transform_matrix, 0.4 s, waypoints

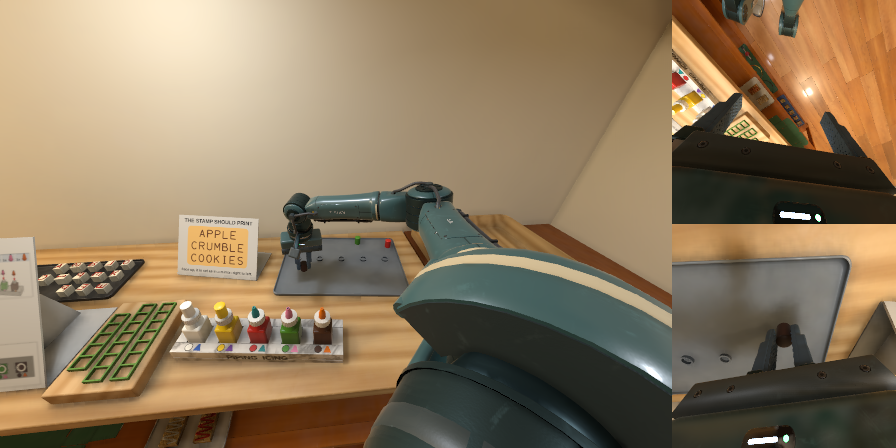R 513 -388 48, 9 -6 -99, 61 80 1, 20. L 317 156 280, 0 0 -100, 0 100 0, 110. Base. Head -48 32. Camera 90 -67 515, 57 -63 -52, -74 -67 0
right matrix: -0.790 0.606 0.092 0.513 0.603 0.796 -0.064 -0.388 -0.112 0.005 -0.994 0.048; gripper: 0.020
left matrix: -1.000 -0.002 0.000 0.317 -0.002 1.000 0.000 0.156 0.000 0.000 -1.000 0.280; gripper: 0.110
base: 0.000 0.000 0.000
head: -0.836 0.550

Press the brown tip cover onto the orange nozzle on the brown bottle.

right matrix: -0.739 0.669 0.084 0.472 0.665 0.743 -0.070 -0.364 -0.109 0.004 -0.994 0.128; gripper: 0.000
left matrix: -1.000 -0.002 0.000 0.316 -0.002 1.000 0.000 0.156 0.000 0.000 -1.000 0.280
base: 0.000 0.000 0.001
